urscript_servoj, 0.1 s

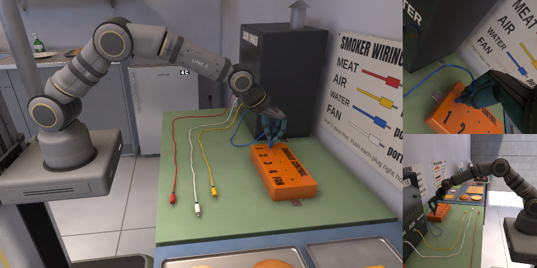R joints 11 42 8 75 -2 26 -5, 656 -41 82, 1 0 -100, 100 -1 1, 0, tips 13 32 105, 20 43 106, 5 45 106. Torso joints 539. Base. Camera 378 -700 456, 9 88 -46, 99 -11 -3
servoj([0.1985, 0.7270, 0.1363, 1.3033, -0.0375, 0.4609, -0.0911])
rq_move(255)
set_thumb([0.013, 0.032, 0.105])
set_index([0.020, 0.043, 0.106])
set_middle([0.005, 0.045, 0.106])
set_torso([0.539])
set_base([0.000, 0.000, 0.0000])

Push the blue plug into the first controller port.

servoj([0.1963, 0.7397, 0.1353, 1.3051, -0.0382, 0.4607, -0.0903])
set_thumb([0.014, 0.045, 0.101])
set_index([0.019, 0.037, 0.104])
set_middle([0.005, 0.038, 0.103])
set_torso([0.538])
